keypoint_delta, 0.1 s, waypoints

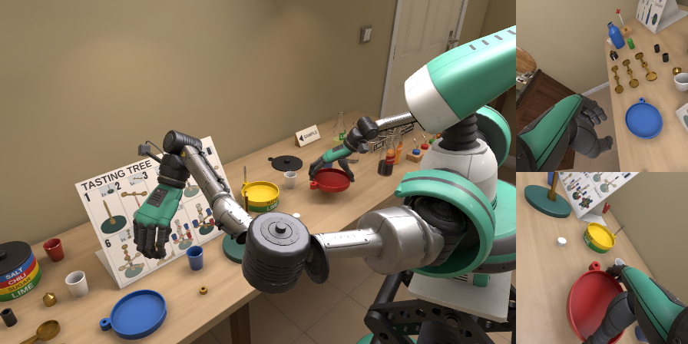R 242 690 1109, 1 100 -1, -99 1 16, 96, tips 15 -24 117, 21 117 118, 4 117 119, -12 112 118, -28 109 99. L -233 532 607, 0 100 0, 51 0 86, 30, tips 15 -24 124, 21 -69 125, 4 -70 125, -12 -70 121, -28 -72 109. Base. Camera 1556, -1 51 86, 100 3 0

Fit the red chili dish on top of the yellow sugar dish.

R463458492486499462511499535t497518506i499484506m500491502r501493502 L500500500503499504498499497t500501500m500500500r500500500l500500500 B500501500
